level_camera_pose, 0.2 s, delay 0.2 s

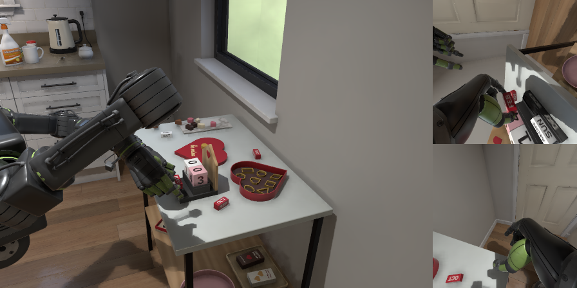R -99 522 739, 57 78 25, 38 1 -92, 41, tips 15 8 124, 15 85 125, 6 43 74, -10 41 66, -22 39 59. L -123 622 913, 72 61 34, -36 -9 93, 29, tips 16 -17 124, 15 -76 125, 6 -45 63, -10 -43 56, -22 -42 51. Base. Camera 709, 1 47 88, 100 -2 0
R475630435557578525538501408041t500500500i500500500m500500500r500500500l500500500 L469656478572561534464491593029t500500500i500500500m500500500r500500500l500500500 B500500500

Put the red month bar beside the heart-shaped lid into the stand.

Rl501500500 L471659479574559532461499592014t501478496i502521496m500501500r500501500
